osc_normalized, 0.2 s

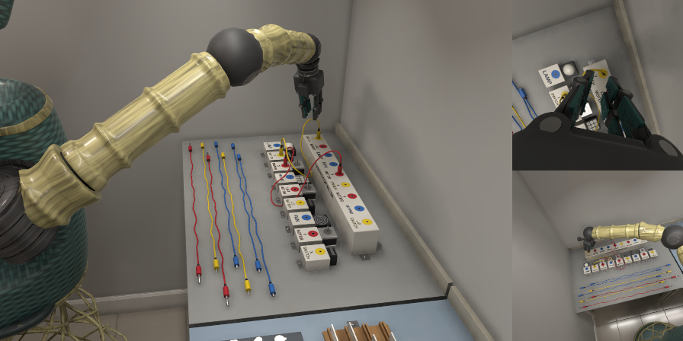R 941 179 190, 25 17 -95, 60 -80 2, 24. Base. Camera 175 -1055 810, 36 78 -51, 91 -42 1

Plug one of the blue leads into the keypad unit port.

[-0.062, 0.041, 0.060, -0.060, 0.109, -0.288, 0.57, 0.000, 0.000, 0.000]
